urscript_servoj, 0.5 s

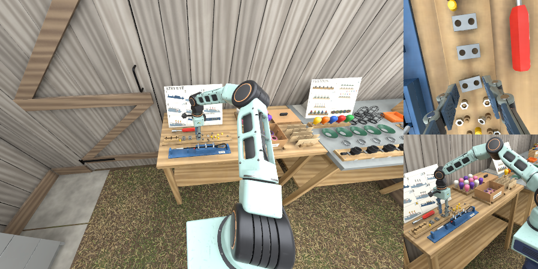R joints 17 66 44 73 -47 59 117, 637 79 46, 1 1 -100, 99 12 1, 43. Torso joints 438. Base. Camera 0 126 725, 68 -8 -73, -12 -99 0
servoj([0.2902, 1.1535, 0.7605, 1.2743, -0.8253, 1.0211, 2.0384])
rq_move(175)
set_torso([0.438])
set_base([0.000, 0.000, 0.0000])

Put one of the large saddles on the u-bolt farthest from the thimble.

servoj([0.2821, 1.1734, 0.7480, 1.2683, -0.8316, 1.0038, 2.0323])
